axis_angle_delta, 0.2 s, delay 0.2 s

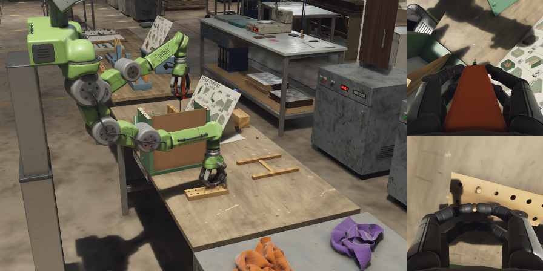R 587 -95 21, 1 0 -100, -97 -26 -1, 2, tips 18 -9 130, 18 9 130, -18 5 129, -18 -5 129. L 592 384 301, 0 0 -100, 71 70 0, 35, tips 20 24 145, 18 -27 146, -18 -24 145, -18 26 146. Base. Camera -37 -1735 988, 31 87 -39, 94 -33 0

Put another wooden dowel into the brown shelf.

right position: 0.0 0.0 3.5; gripper: 0.0; thumb: 0.0 0.8 -0.5; index: 0.0 -1.3 -0.8; middle: 0.0 -1.0 -0.6; ring: 0.0 1.2 -0.7
left position: 0.0 0.0 0.1; rotation: 0.10 -1.00 0.01 0.1; gripper: 2.0; thumb: -0.1 -3.0 -1.4; index: -0.1 4.4 -2.3; middle: -0.1 4.2 -2.3; ring: -0.1 -4.3 -2.3
base: 0.0 0.0 0.0
